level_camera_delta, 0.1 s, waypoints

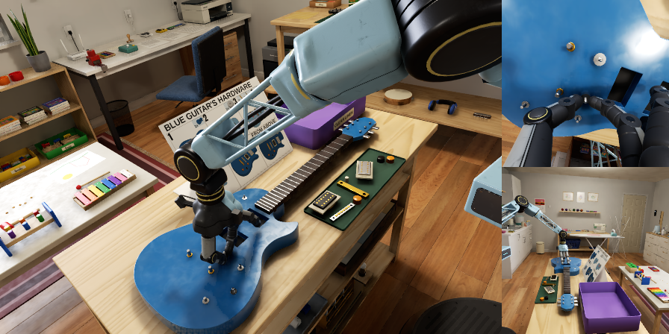R -138 631 554, 0 100 0, 47 0 88, 9, tips 0 -17 175, 30 114 166, 0 15 177, -30 113 165. Camera 698, -7 57 82, 99 12 0

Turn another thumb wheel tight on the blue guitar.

R498517502501540500491t500505499i500501499m500494498r500503498
